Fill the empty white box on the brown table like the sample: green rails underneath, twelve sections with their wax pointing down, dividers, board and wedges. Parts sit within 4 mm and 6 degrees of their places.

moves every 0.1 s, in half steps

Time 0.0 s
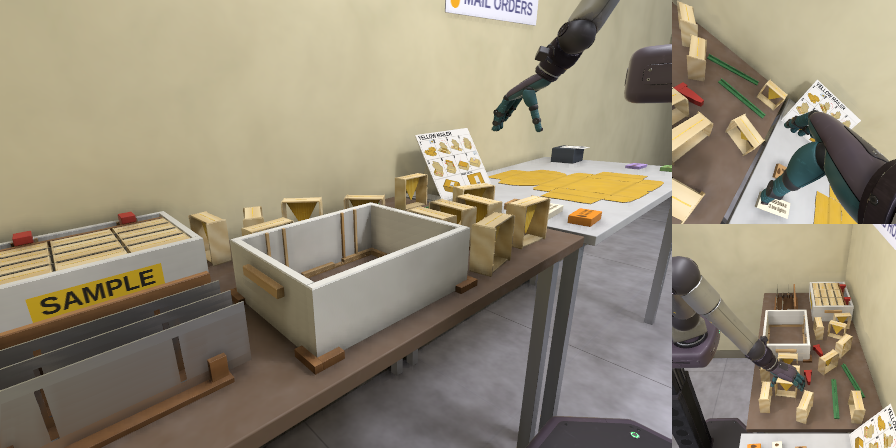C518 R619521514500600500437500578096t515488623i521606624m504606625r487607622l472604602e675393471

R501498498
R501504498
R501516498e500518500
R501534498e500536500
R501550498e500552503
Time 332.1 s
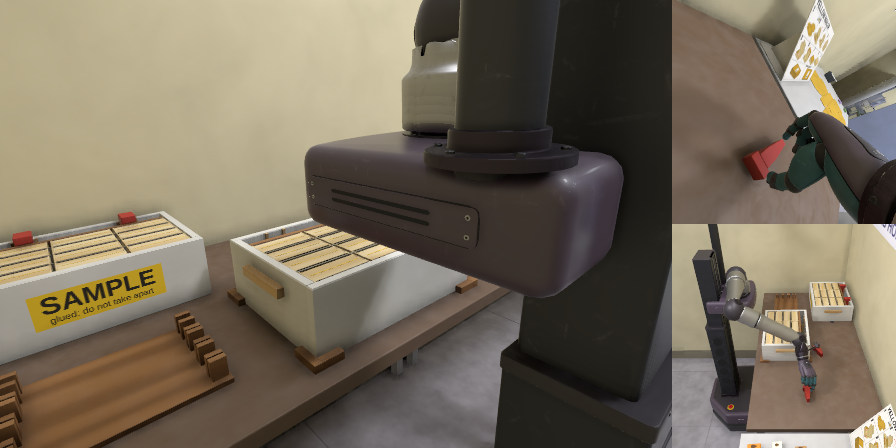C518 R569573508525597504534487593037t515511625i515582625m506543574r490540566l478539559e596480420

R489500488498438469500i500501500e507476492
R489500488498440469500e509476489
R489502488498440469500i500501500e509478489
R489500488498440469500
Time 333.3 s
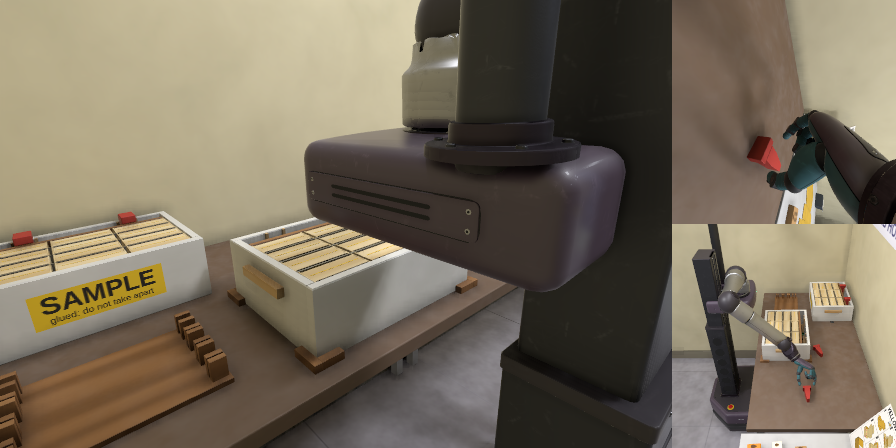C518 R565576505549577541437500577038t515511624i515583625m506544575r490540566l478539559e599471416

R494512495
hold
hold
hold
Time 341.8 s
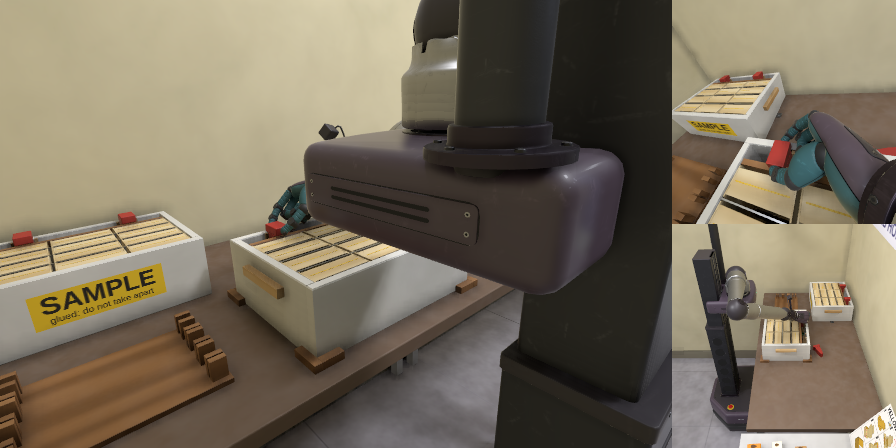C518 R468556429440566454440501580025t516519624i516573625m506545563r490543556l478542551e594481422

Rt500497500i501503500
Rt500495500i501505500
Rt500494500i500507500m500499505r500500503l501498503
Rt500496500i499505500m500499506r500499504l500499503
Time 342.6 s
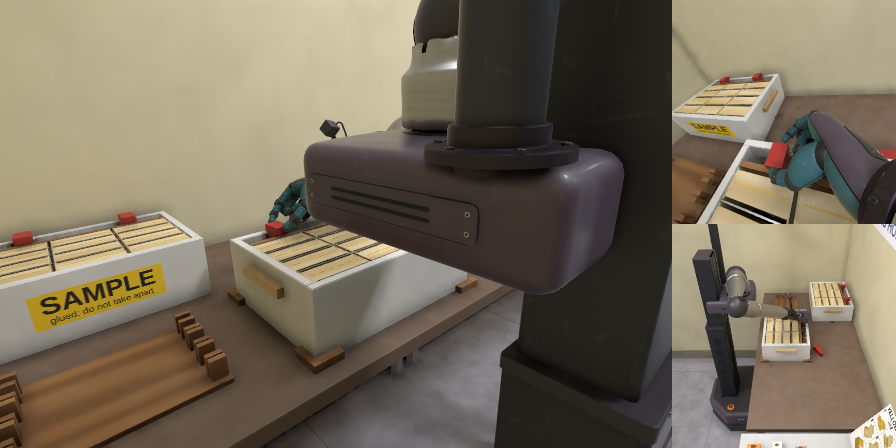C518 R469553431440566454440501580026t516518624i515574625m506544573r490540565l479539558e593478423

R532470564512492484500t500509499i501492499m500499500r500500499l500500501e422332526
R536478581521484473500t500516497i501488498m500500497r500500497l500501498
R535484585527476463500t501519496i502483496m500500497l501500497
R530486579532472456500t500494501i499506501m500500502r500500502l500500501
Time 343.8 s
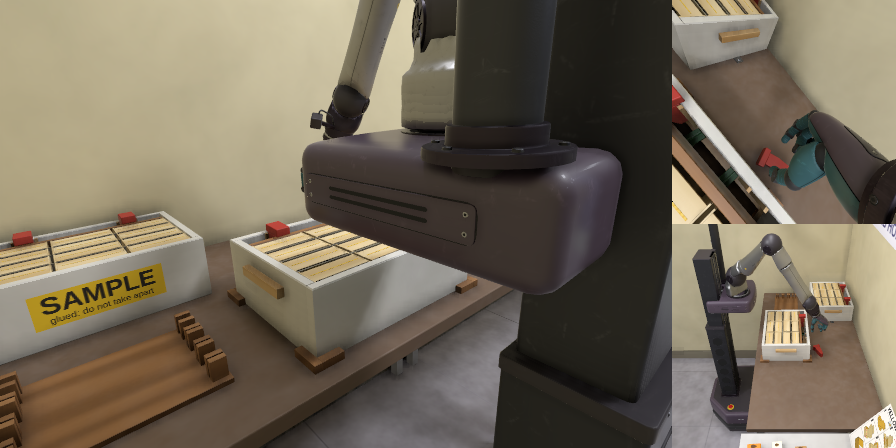C518 R489556471515598487417520553025t515518624i515575625m506543574r490540566l479539560e531424424

R528602548
R516604522
R508590507
R503562500
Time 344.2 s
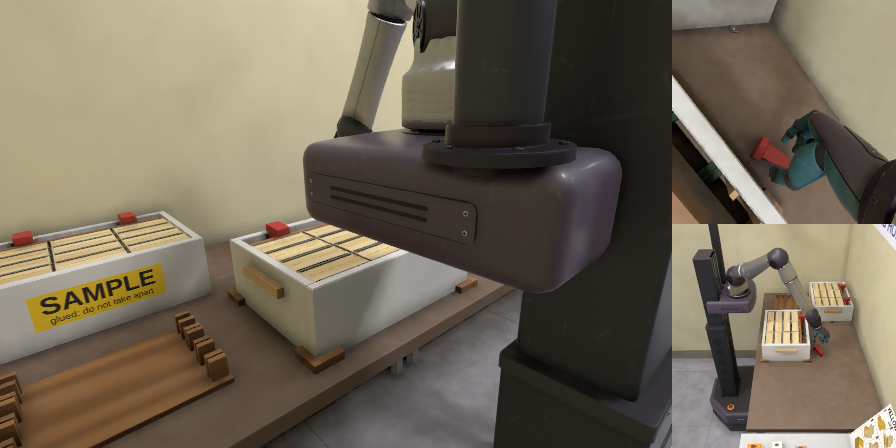C518 R492572475518598489417521552025t515518624i515575625m506543574r490540566l479539560e532438434

hold
hold
hold
hold
R500518500
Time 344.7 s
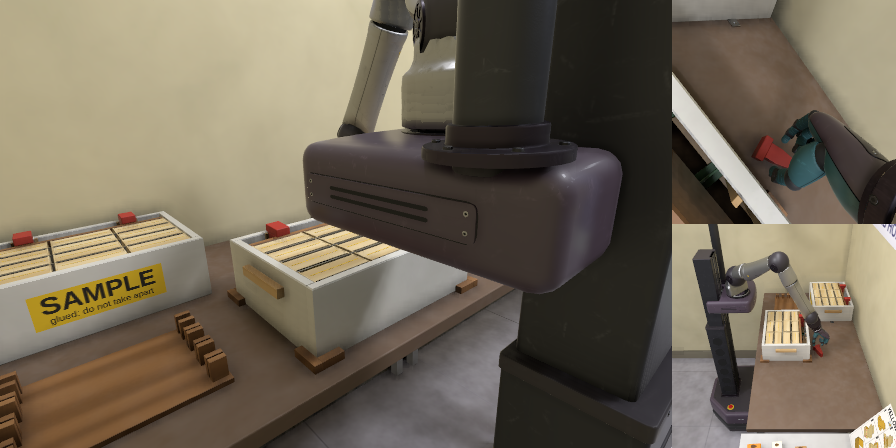C518 R492575475517598489417521552025t515518624i515575625m506543574r490540566l479539560e534441436

R500536500
R500546500
R500544500500498500500
R501528498
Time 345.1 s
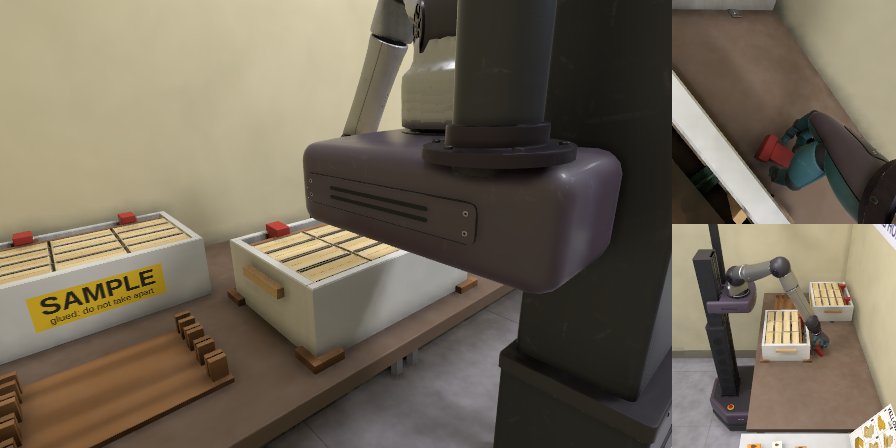C518 R492582476517598489417521552025t515518624i515575625m506543574r490540566l479539560e534448439

hold
R501504498
hold
hold
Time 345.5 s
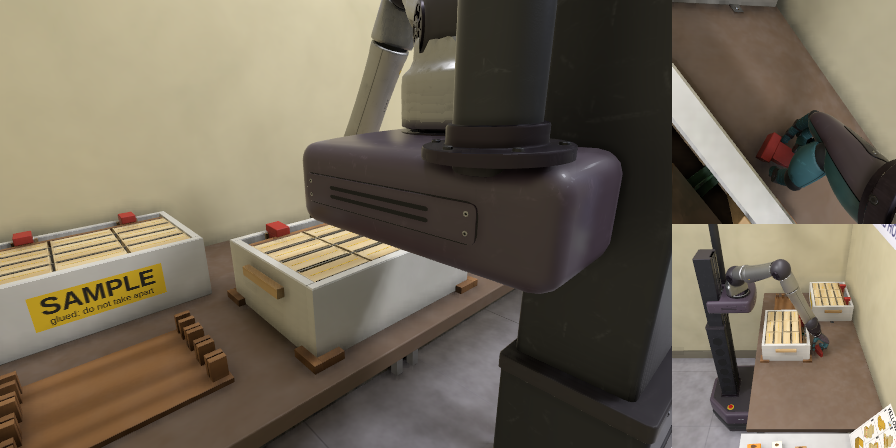C518 R492584476518598489417521551025t515518624i515575625m506543574r490540566l479539560e535449439

hold
R501496498500502500500t500505500i500495500
hold
Rt500505500i500495500
R500498497t500504500i500495500
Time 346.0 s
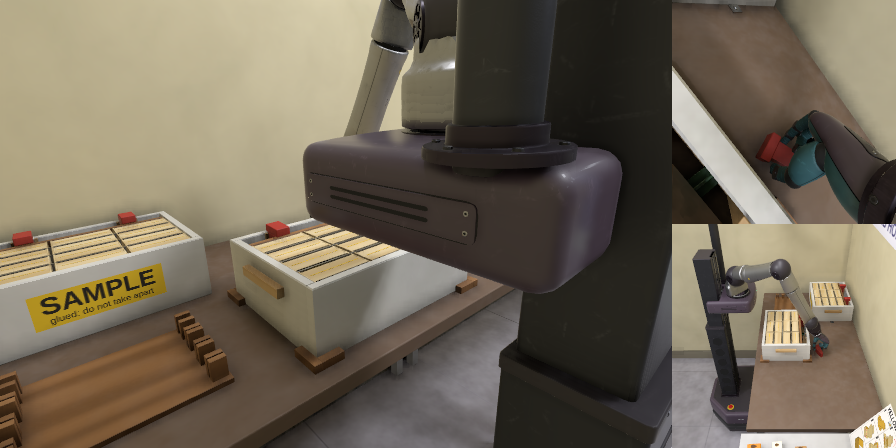C518 R492584476517598489417521552019t516523624i515570625m506543574r490540566l479539560e535449439

Rt500504500i500495500
Rt500504500i500495500
Rt499504500i500495500
Rt500504499i501495499
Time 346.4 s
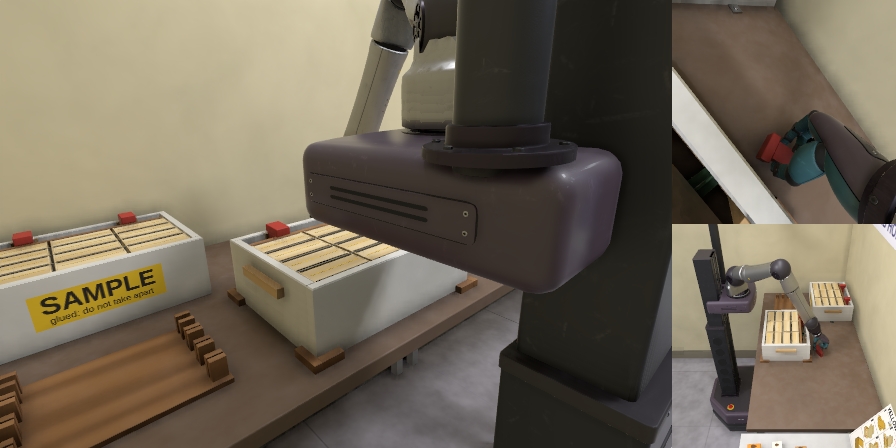C518 R492583476517598489417521552014t515526625i515566626m506543574r490540566l479539560e535449439

R501490498501506498500t500509497i501490497m500500497r500500497l500500498
R501476498500518500500t501514496i502486495
R500458503500532500500m500500497r500500497l501500497
R498444506500546500500t501515496i502487496m500500497r500500497l501500497
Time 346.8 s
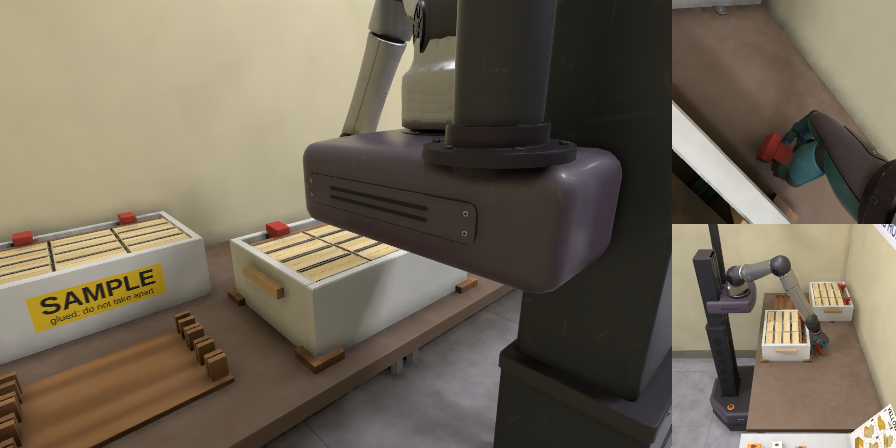C518 R492579476516598487424521562012t515527624i515565625m507543571r490540563l479539557e533446438

R493444518500556500500m500500497
R485454532500562500500m500500497r500500497l500500498
R480482541500554500500m500500497r500501497l500500498
R479516537500538500500
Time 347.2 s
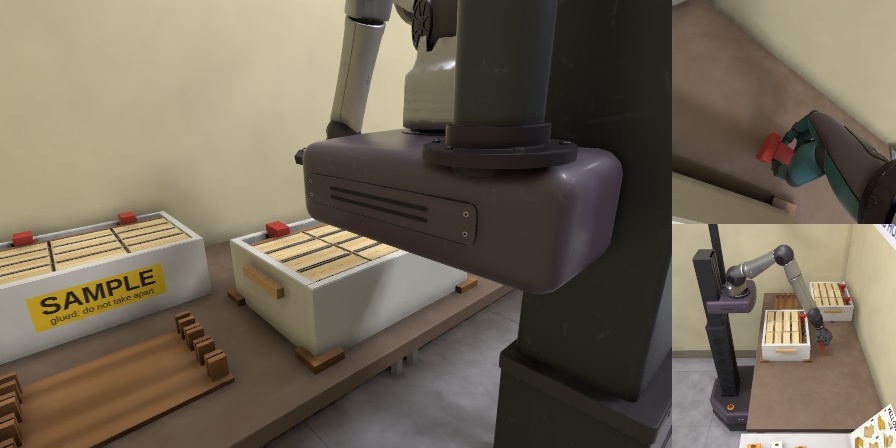C518 R489573481511598482449521583012t515527624i516565625m507543567r490540559l479539554e520438433

R486542525500520500500t502514497m500500497r500501497l500501498
R494546513
R499540504
R500534500m500501498r500501499l500501499
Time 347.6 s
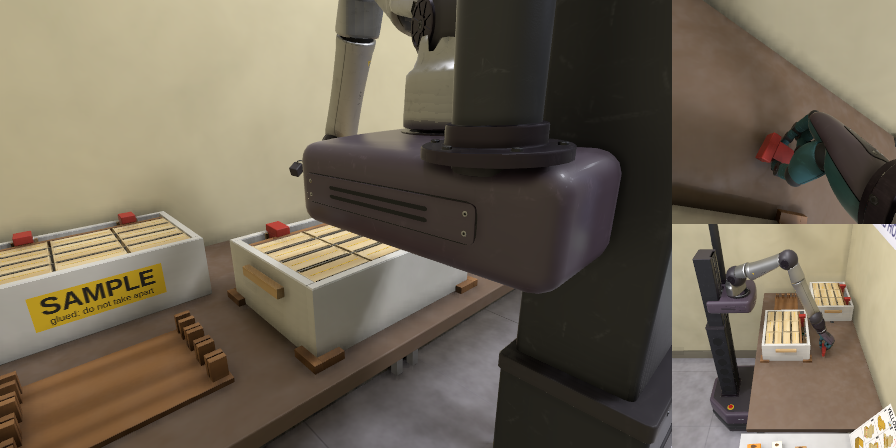C518 R488581484510598481454521586012t516527624i515565625m507543565r490541557l478540552e515445435

R501526498
hold
Ri502486496m500501499r499501499l500501499
hold
hold
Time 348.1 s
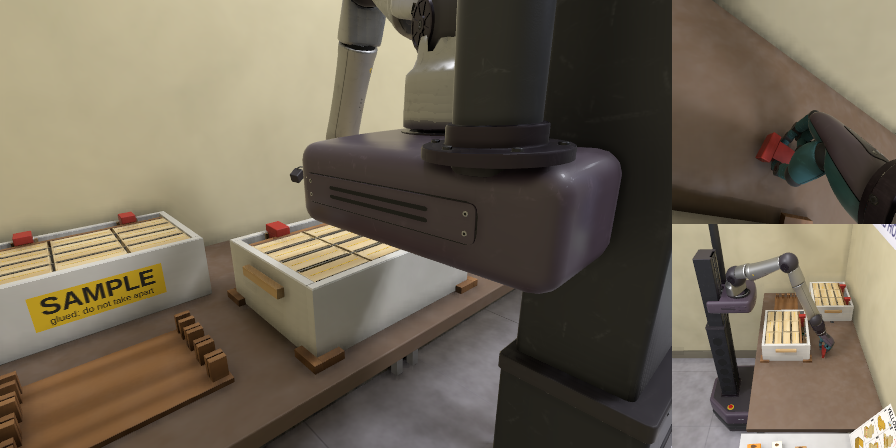C518 R488583484510598481453521586013t516527624i515565625m507545563r489542556l478542551e517448437

Rt501507498i501493498
R501496498t500499500i500499500r501500500l500499500
R501494498t500498500i500502500
R501492498t500496500i500504500
R500486497t500492500i500508500m500499503r500499502l501500501
R500476497i500508500m500498507r500497503l501499503
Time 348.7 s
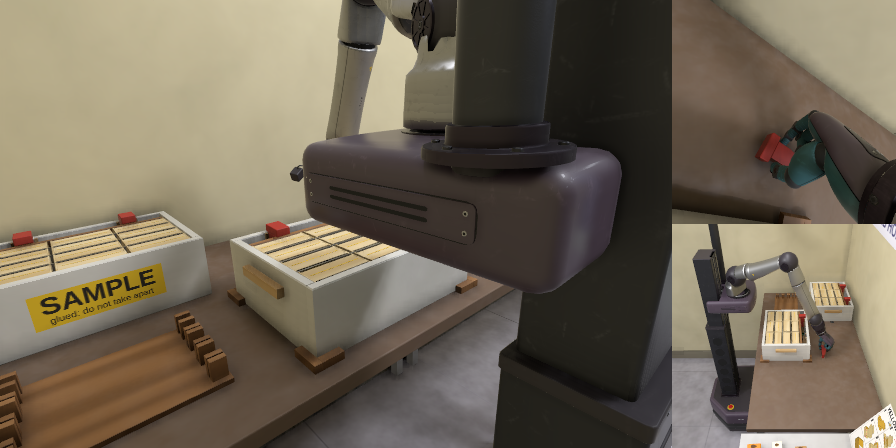C518 R488582484510598481453521586020t516522624i515570625m507545563r491542556l478541551e516447436

R500466497t500496500i500505500m500498507r500498506l501497504
R501460498500502500500m500499507l501499505
R501468498m500500505
Rr500500502l500500502
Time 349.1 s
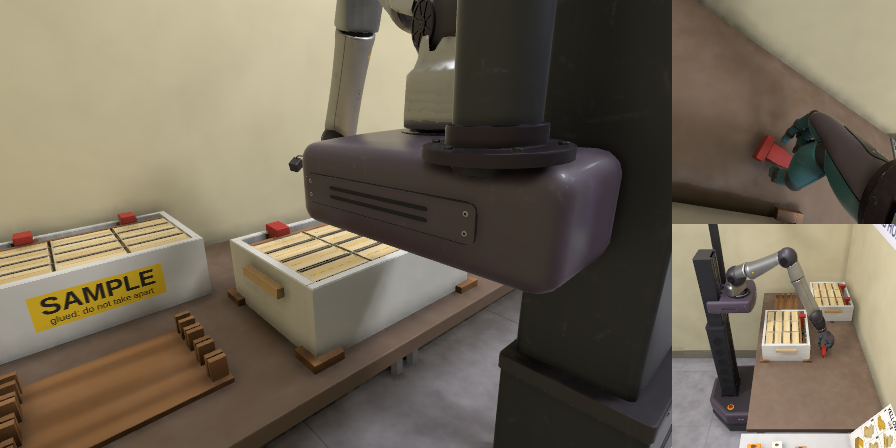C518 R488577484509598481454521586026t516518624i515575625m507543572r491540562l479539557e515442433

Rr500500502l500500502
hold
Rm500500501r500500502l500500502
hold
R500498497507498495500t500492500i500508500r499500502
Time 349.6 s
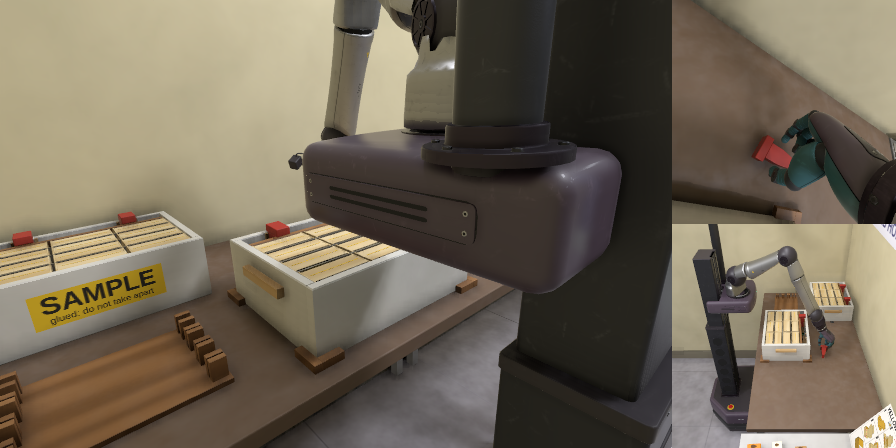C518 R488576484510598481454521586026t516518624i515575625m507543574r491540565l479539559e514441433

R494498495515498486500
R488500490524496476500
R483500486533496465500e406500462
R482502484541494459500e389510452
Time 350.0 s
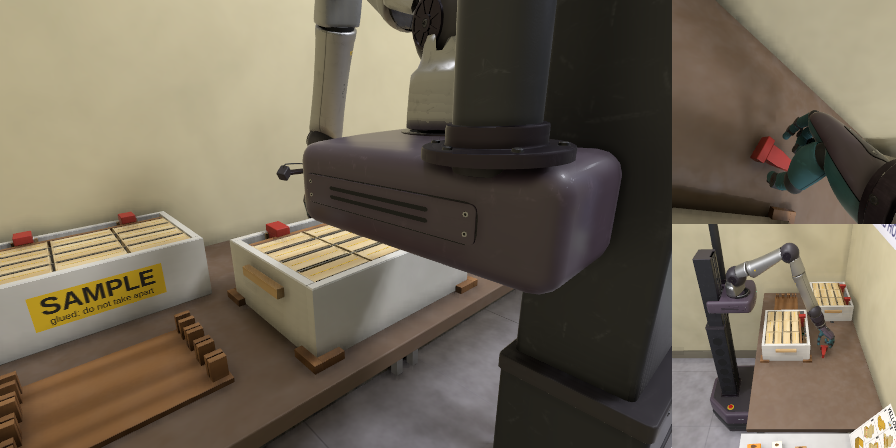C518 R486576483524597496455515588037t515511624i515583625m507543574r490540566l478539559e505441430

R483502483545494454500e372526443
R483504483546492453500
R482502484545492454500
R483506486538494462500
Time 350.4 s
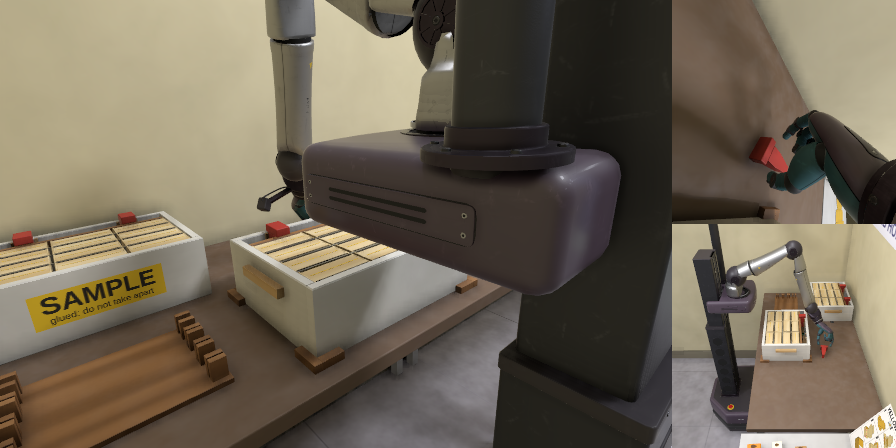C518 R484576482548585521454504589037t515510624i515583625m507543574r490540566l478539559e484446420

R483510486528496471500
R486510488517498483500
R492508491
hold
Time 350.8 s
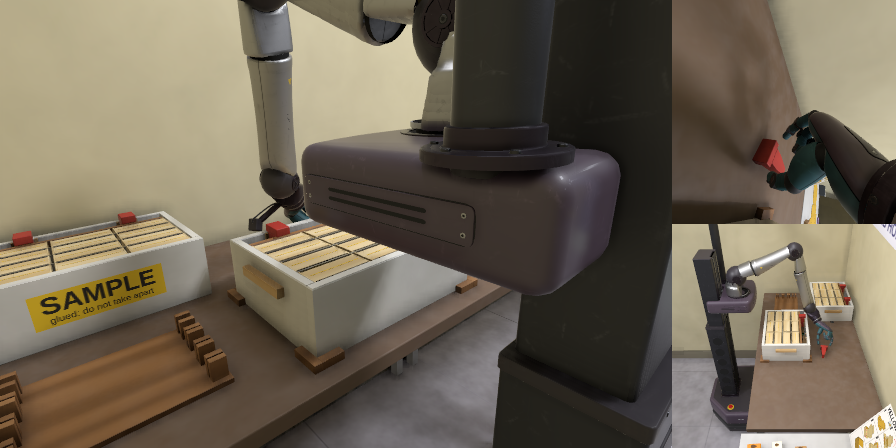C518 R482578480556577530453500588037t515510624i515583625m507543574r490540566l478539559e474452414

hold
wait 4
R504500501
hold
hold
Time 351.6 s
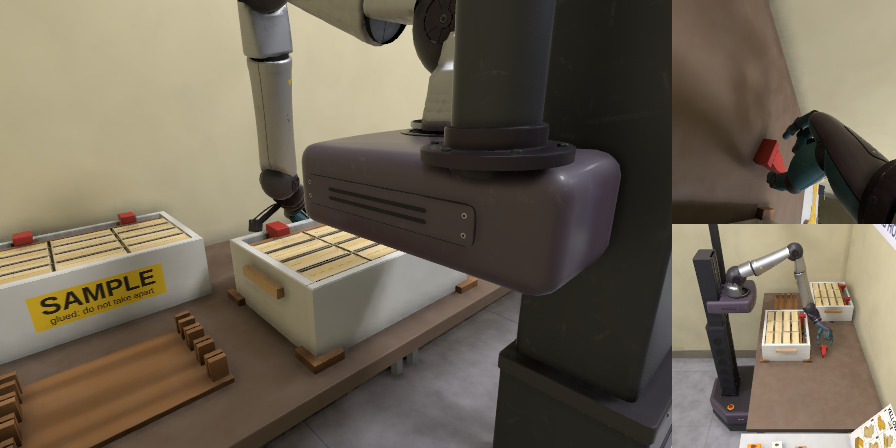C518 R482578480556577530453500588037t515510624i515583625m507543574r490540566l478539559e474452414

hold
hold
R501522498501502498500t500506500i500495500
R501542498
R501542498i500495500
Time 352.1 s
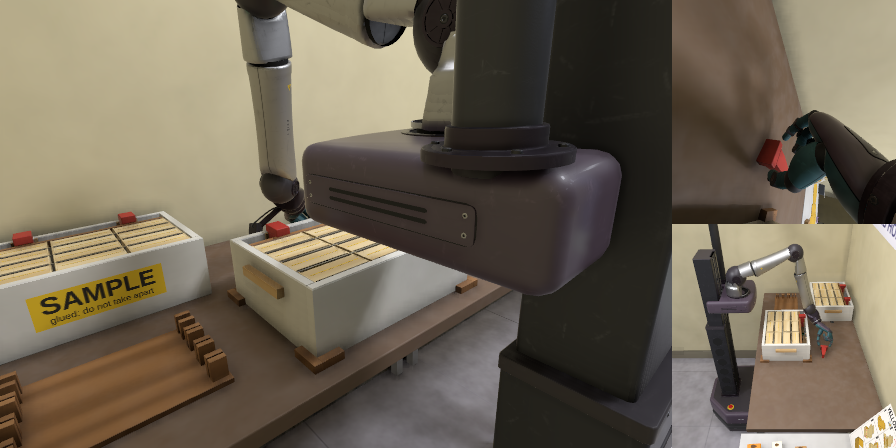C518 R482581480557576530453500588032t515514624i515579625m507543574r490540566l478539559e473456415

Rt500504500i500495500
Ri500495500
Rt500503500i500495500
Rt500504500i500495500
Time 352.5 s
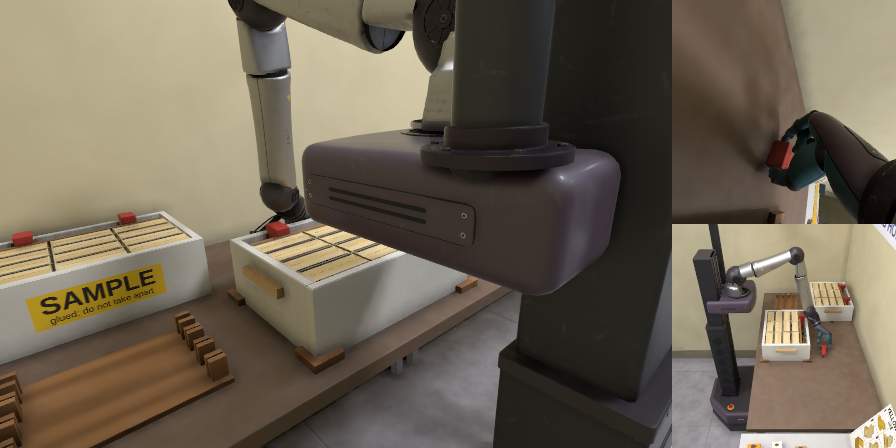C518 R482584480557576530454500589026t515518624i515574625m507543574r490540566l478539559e473458415

Rt500503500i500497500
Rt500510498i501490498m500500498r500501498l501500498
Rt501518497i502483496m500500497r500500497
Rt501520496i502481495m500500497l501500497
Rt501521496i502480495m500500497r500500497
Ri502479495m500500497r500500497l501500497
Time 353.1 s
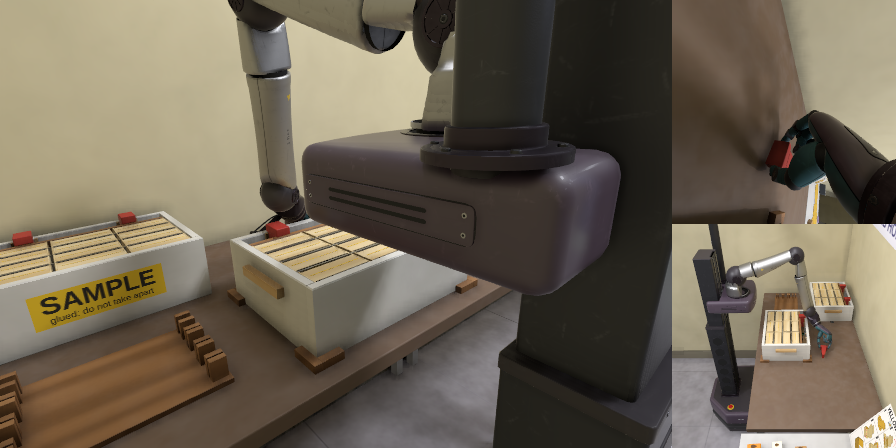C518 R482584480557576530454500589023t515520624i515572625m507543570r490540562l479539556e473458415

Rm500500497r500500497
Rt502521495m500500497r500500497l500500498
Rm500500497r500501497l500500498
R501484498
R501454498m500500497r500501498l500501498
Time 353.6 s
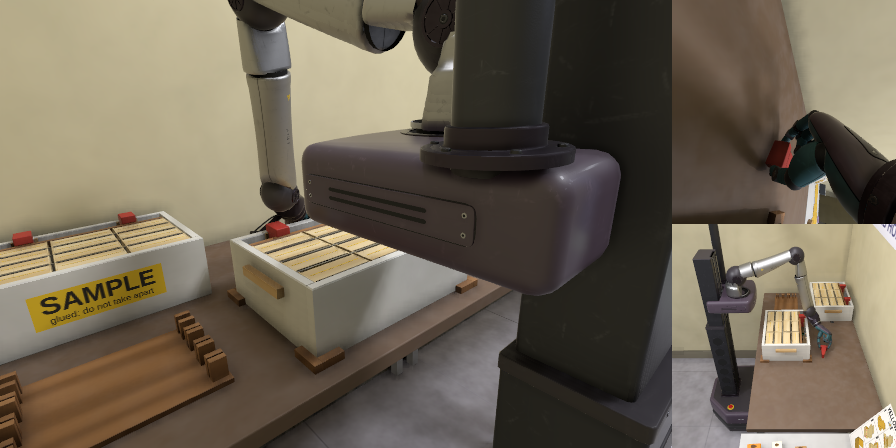C518 R482584480557576530454500589023t515520624i514572625m507543566r490540559l479539553e473458415

R501414498
R502378501
R504354498t500521495m500501499r500501499l500501499
R507342495
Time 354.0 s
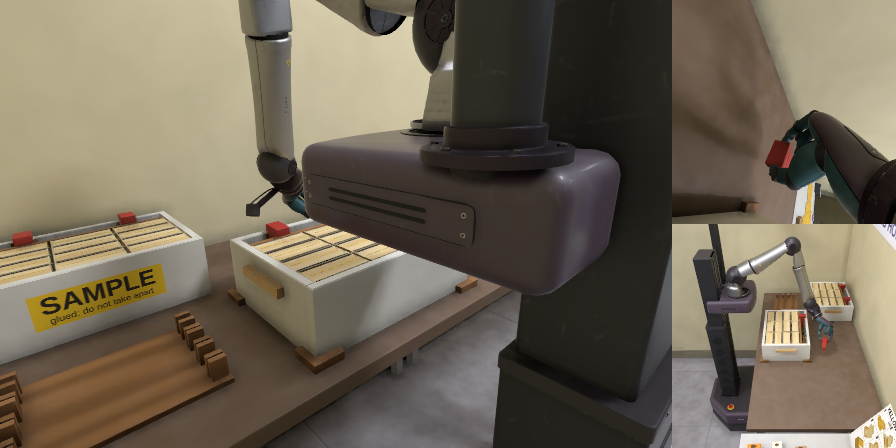C518 R482566480557576530453500589023t516520624i514572625m507544564r490541557l478541552e476442410

R513344485497500503500
R522352474493500508500m500501499r500501499l500501499
R530378471486498519500
R533410473477496536500
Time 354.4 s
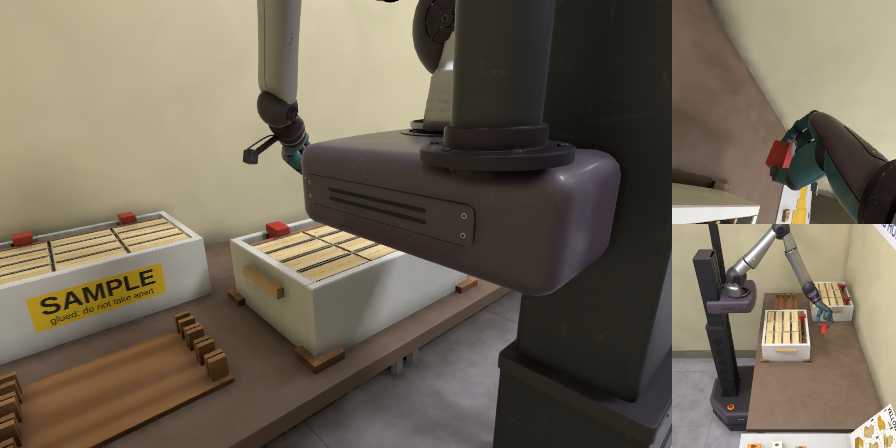C518 R484540477553580528453500588024t515520624i514572625m507545563r490542556l478542551e488420399

R532444478469494548500
R530466481468492549500
R530478481468494546500
R527486481469494542500
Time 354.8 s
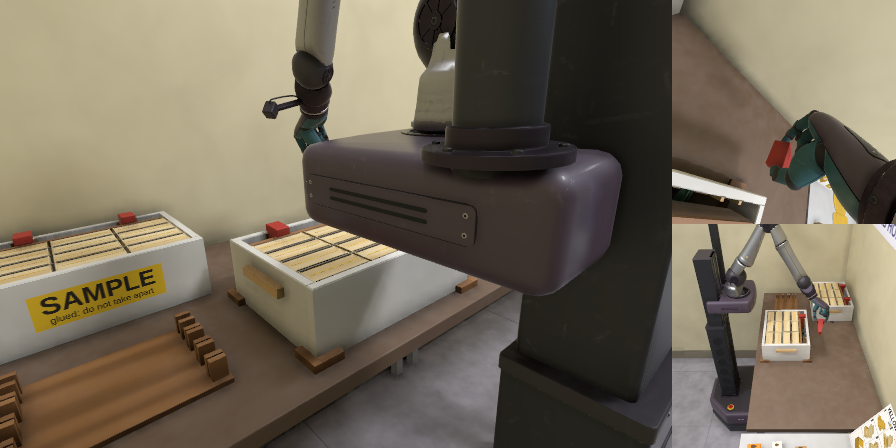C518 R488533473528595515449502586024t515520624i514572625m507545563r490542556l478542551e508409398

R526490483472494539500
R524492484475494539500
R524494484475496539500
R527496481473494543500
